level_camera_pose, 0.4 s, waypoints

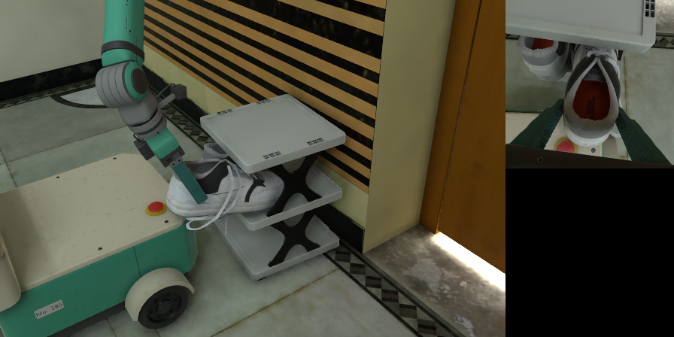R -158 609 887, 33 93 17, 45 0 -89, 86. Camera 885, -3 54 84, 100 5 0
R460652472533593517545500411086

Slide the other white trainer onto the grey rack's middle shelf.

R468654475537591519546500411076
